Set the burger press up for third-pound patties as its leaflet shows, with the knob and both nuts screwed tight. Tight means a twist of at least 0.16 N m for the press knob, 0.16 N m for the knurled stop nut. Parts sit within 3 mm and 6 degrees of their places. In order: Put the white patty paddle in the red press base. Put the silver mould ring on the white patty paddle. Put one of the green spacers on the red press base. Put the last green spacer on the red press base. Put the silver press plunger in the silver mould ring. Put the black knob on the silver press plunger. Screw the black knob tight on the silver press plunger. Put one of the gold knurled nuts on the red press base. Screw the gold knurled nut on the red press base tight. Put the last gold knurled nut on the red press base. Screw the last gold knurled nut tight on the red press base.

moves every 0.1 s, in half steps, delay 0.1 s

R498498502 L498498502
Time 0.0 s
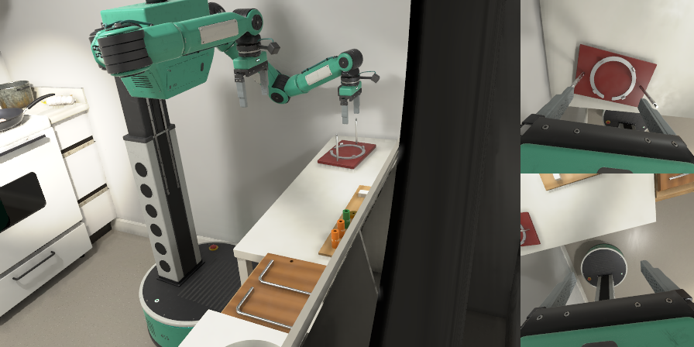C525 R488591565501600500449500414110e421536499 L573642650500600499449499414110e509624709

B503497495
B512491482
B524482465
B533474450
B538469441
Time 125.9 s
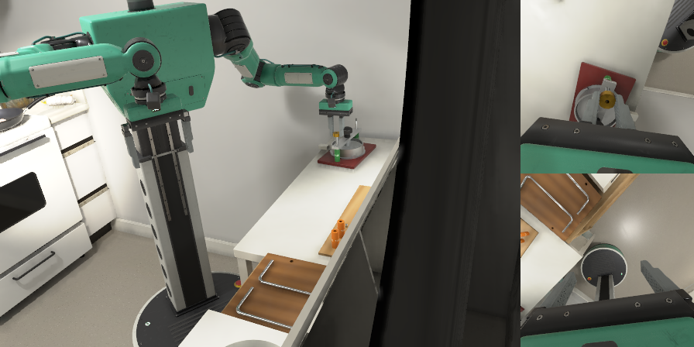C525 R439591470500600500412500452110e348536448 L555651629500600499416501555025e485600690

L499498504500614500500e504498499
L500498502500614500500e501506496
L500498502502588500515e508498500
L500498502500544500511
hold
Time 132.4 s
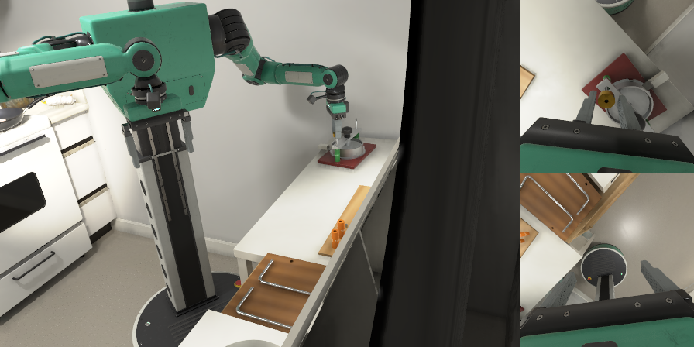C525 R439591471500600500412500452110e348536448 L555651629500600500488500599036e486598692

L498498500500390498500
L498498502500386498500
L498498502500388500500e488540469
L498498502500388500500e502512490
L498500502502388500500e504500499
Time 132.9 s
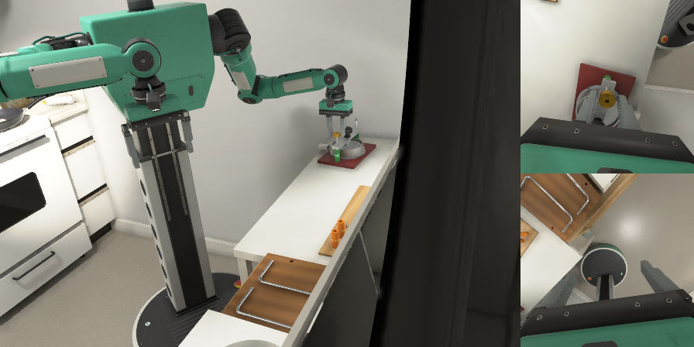C525 R439591470500600500412500452110e348536448 L555651629500600499409500540036e480613681

L498500502500388500500e504498501
L500498500500388498500e504498501
L498498500500386498500e502500498
L498498500500386500500e501504496
L498498502500388500500e503496503
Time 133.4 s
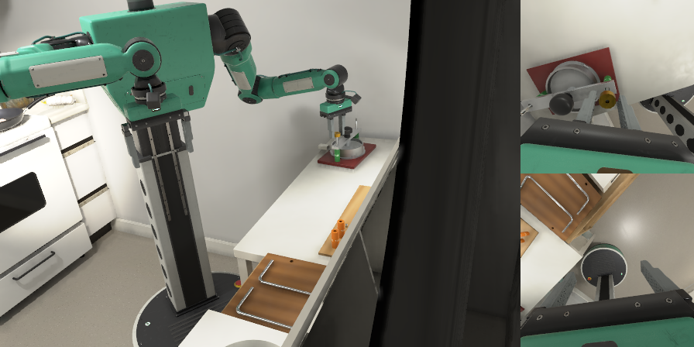C525 R439591470500600500412500452110e348536448 L555651629500600500420500440036e480613681

L498498502500386500500e503496505
L498498502500386500500e502502500
L498498502500386498500e499506496
L498498502500388498500e499504496
L498498502500388500500e501502496
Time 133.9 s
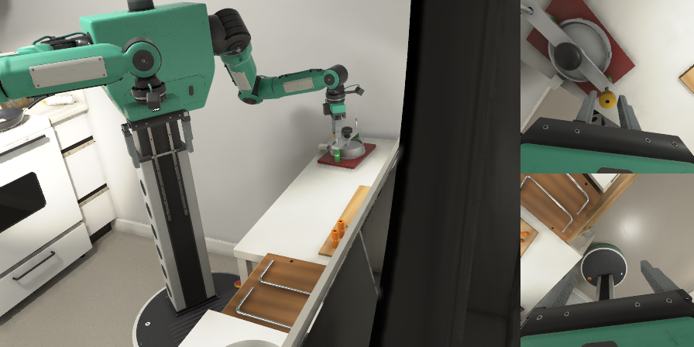C525 R439591470500600500412500452110e348536448 L555651629500600500515500401036e480614681

L498498502500386500500e502500500
L498498500500386498500e503496505
L498498500500386498500e503496505
L500498502498388498500e502498502
L500500502498396498500e498504498
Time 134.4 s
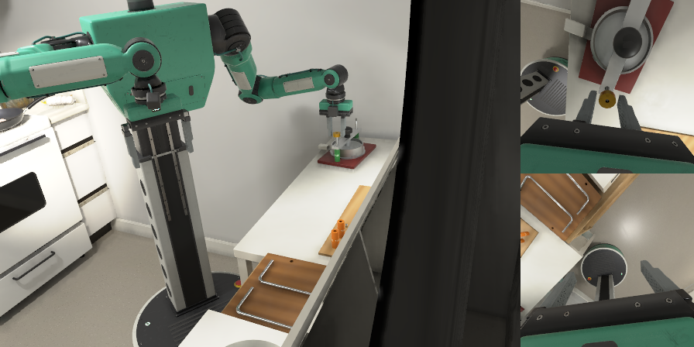C525 R439591470500600500412500452110e348536448 L555651629500600500594500466036e480613681

L498498502500434500500e499504496
L498498502500476500500
hold
hold
L498498500500502500464
